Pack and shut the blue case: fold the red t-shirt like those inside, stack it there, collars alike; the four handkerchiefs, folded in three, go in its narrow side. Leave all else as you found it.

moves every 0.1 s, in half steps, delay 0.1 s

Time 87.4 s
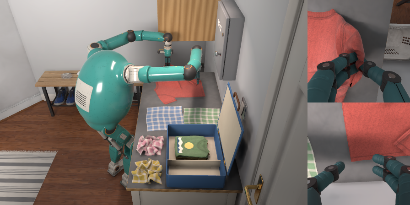C536 R568765674507600500508500600045t500468645i512531647m488531647e543707602 L517767737500600500506500600000t500506646i512494648m488495647e446711759

R501528551502534501500t500505500i500495500m500495500
R501528548502534501500t500503500i500495500m500497500
R502526549503534502500t500504499i500497499m500497499
R502528549504534500500t500514495i500490497m500489497
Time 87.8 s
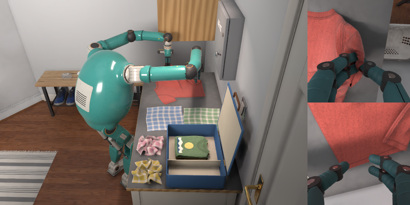C536 R568771685505600500533498594032t500475645i512525647m488524647e545712612 L518768737500600500506500600000t500506646i512494648m488495647e446711759

R501528551504534500500t500504499i500497499m500497499
R501528548502536501500t500510497i500492498m500492498
R502528549502536501500t500493503i500503502m500505502
R502528549503534502500
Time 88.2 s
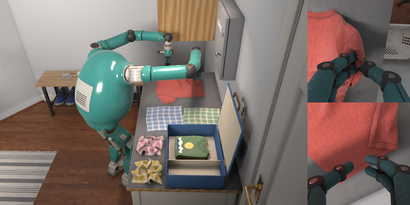C536 R569777695505600500557497582016t500484643i512518645m488517645e546716622 L518768737500600500506500600000t500506646i512494648m488495647e446711759

R502528549503534502500i500505502e496514548
R501528548502534501500
R502528547502532501500
R500528530502520501500
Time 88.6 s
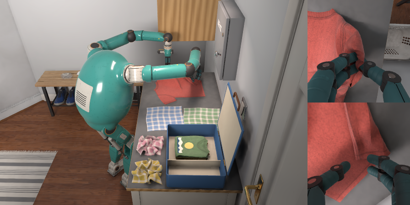C536 R569783706503600501576497565029t500476646i512523647m488523647e545720633 L518768737500600500506500600000t500506646i512494648m488495647e446711759

R500526509
R500524500
R500524500
R500524500
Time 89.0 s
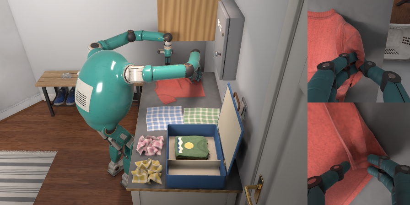C536 R569789708503600501579497561029t500476646i512523647m488523647e544723637 L518767737500600500506500600000t500506646i512494648m488495647e446711759

R500524500
R500516500
hold
hold
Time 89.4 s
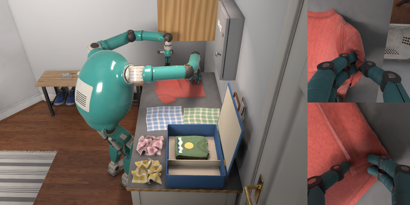C536 R569793708503600501579497561029t500476646i512523647m488523647e544726638 L518768737500600500506500600000t500506646i512494648m488495647e446711759

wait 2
R498500499t500504500i500496500m500495500
R497500496t500505500i500495500
R497500496t500505500i500495500m500495500
R497502498t500505500i500495500m500494500
R495502497t500505500i500495500m500494500
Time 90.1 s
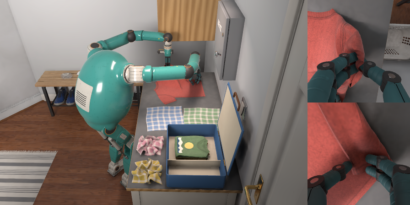C536 R569793708503600501579496561021t500481646i512519647m488519647e544726637 L518768737500600500506500600000t500506646i512494648m488495647e446711759

R495502497t500505500i500495500m500494500
R495502497t500505500i500494500m500494500
R496502495t500505500i500494500m500494500
R496502495500500500500t500505500i500494500m500493500
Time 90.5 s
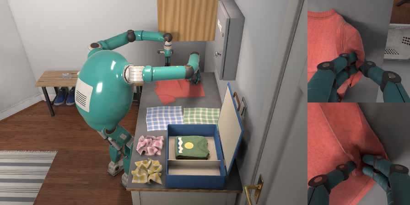C536 R568793708504600501579496561011t500486646i512514647m488514647e544726636 L518768737500600500506500600000t500506646i512494648m488495647e446711759

Rt500505500i500494499m500493499
R497502496t500505500i500493499m500493499
Rt500506500i500493499m500493499
Rt500506499m500493499
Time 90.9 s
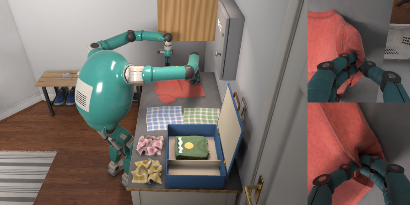C536 R567793707504600502579496561001t500491646i512509647m488509647e544726635 L518768737500600500506500600000t500506646i512494648m488495647e446711759

Rt500502499i500493499m500497499
R500504500t500504498i500496498m500495498
Rt500517492i500487494m500486494
Rt500529483i500478488m500477488
Rt500535475i500472483m500471482
Rm500471483
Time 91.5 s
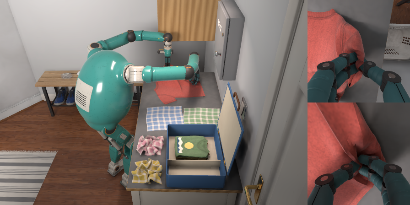C536 R567793707504600502579496561000t500493646i512507647m488507648e544726635 L518768737500600500506500600000t500506646i512494648m488495647e446711759

Rm500472483
Rt500533477i500472484
R500500500500498500500
R504494505500490500500
R508486511500482500500
R508480514498480499500
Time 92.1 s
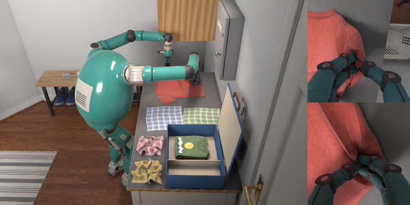C536 R567792707504600502577496563000t500494646i512507647m488506647e544725635 L518768737500600500506500600000t500506646i512494648m488495647e446711759

R507478516498478499500
R507480516500478500500
R507482513500480500500
R505488507
